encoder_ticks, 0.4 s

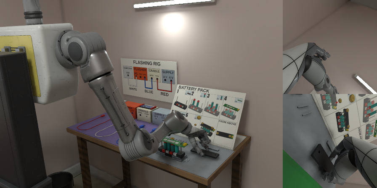R joints 4 23 -15 85 -21 -59 24, 561 -473 17, -5 -53 -85, 99 -11 1, 23, tips 14 22 134, 16 75 135, 6 47 80, -11 43 71. L joints -4 47 2 141 -28 -38 145, 514 351 608, 81 -56 17, -47 -80 -36, 104, tips 9 10 133, 25 -112 135, 7 -113 135, -11 -113 131. Torso joints 890. Base. Camera -581 -920 662, 79 56 -27, 56 -82 -6
2089,2313,1878,3016,1811,1377,2316,23,14,22,134,16,75,135,6,47,80,-11,43,71,2002,2577,2070,3653,1730,1620,3703,104,9,10,133,25,-112,135,7,-113,135,-11,-113,131,890,0,0,2048

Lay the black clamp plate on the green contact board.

2088,2316,1880,3040,1820,1356,2304,6,15,40,130,19,59,131,6,47,74,-11,44,66,2001,2577,2070,3653,1730,1620,3703,104,9,10,133,25,-112,135,7,-113,135,-11,-113,131,890,0,0,2048
